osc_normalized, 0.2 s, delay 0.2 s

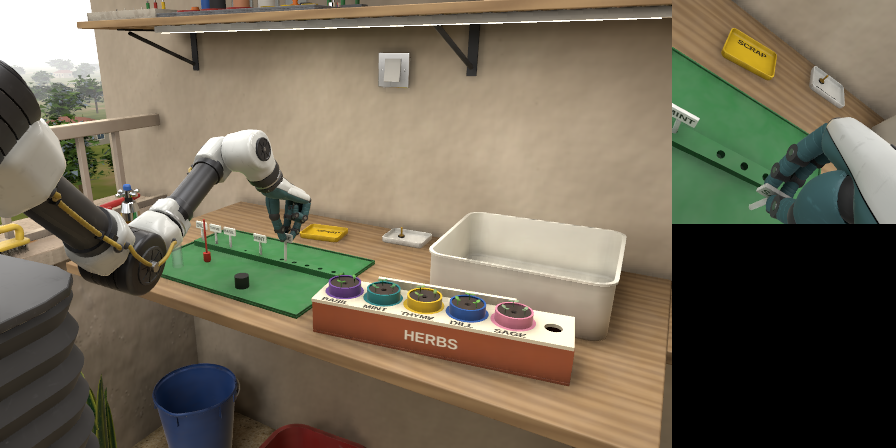R 628 -172 104, 0 0 -100, 97 -25 0, 0, tips 15 39 125, 24 53 126, 6 54 126, -10 42 56, -22 42 51. Base. Camera -305 -704 479, 87 39 -31, 40 -91 -1

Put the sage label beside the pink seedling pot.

[0.002, 0.025, 0.003, -0.007, 0.000, 0.000, 1.00, 0.000, 0.000, 0.000, 0.000, 0.000, 0.000, 0.000, 0.000, 0.000, 0.000, 0.000, 0.000, 0.000, 0.000, 0.000, -0.007, -0.005, -0.005]
